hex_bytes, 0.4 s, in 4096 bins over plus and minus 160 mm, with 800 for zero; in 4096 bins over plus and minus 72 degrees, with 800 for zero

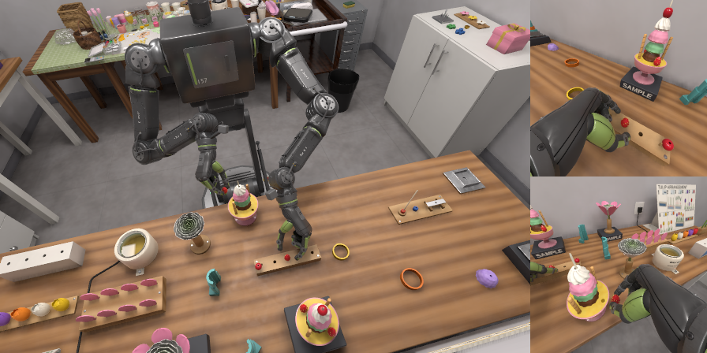R -178 707 507, 47 83 -29, -53 0 -85, 6, tips 15 32 124, 16 60 125, 7 45 63, -10 42 56, -22 42 51. L 30 772 314, -35 74 -58, -86 -1 51, 26, tips 15 -18 124, 15 -75 126, 6 -44 74, -10 -40 66, -21 -40 59. Base. Camera 820, -4 79 62, 100 6 0

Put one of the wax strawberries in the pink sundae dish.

90A80B8D47F37DC7F8FFF8008008008008008008008008008008008008008008007FF7FF800800800800BA0800800800800800800800800800800800800800800800800800800
